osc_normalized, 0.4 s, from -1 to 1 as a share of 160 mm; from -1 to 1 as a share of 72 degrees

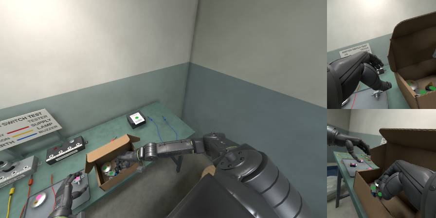R 447 -17 919, 6 60 -80, 79 46 40, 0, tips 18 38 67, 15 40 105, 5 37 62, -9 34 56, -19 33 50. L 478 129 943, 55 -48 -68, -80 -9 -59, 48, tips 12 -9 105, 18 -70 105, 3 -70 105, -11 -70 102, -23 -71 92. Base. Camera 119 -54 1503, 61 -47 -64, -61 -79 0

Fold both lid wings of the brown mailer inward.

[-0.189, -0.003, 0.049, 0.020, -0.168, -0.136, 1.00, 0.000, 0.000, 0.000, 0.000, 0.000, 0.000, 0.000, 0.000, 0.000, 0.000, 0.000, 0.000, 0.000, 0.000, 0.000, 0.000, 0.000, 0.000, 0.000, 0.000, 0.000, -0.20, 0.000, 0.000, 0.000, 0.000, 0.000, 0.000, 0.000, 0.000, 0.000, 0.000, 0.000, 0.000, 0.000, 0.000, 0.000, 0.000, 0.000, 0.000]
